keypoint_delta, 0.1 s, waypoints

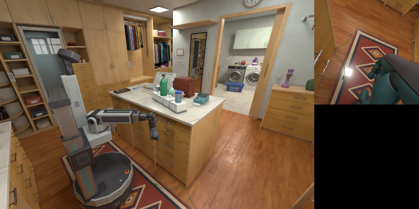R -49 767 1016, -19 88 44, 40 47 -78, 11, tips 17 27 104, 17 70 105, 6 36 87, -9 31 79, -18 32 70. Base. Camera 1475, -1 39 92, 100 3 0

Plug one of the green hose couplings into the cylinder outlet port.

R499540500500498504504502496t499499500i500500500m500500499r500500499l500500500 B500500500
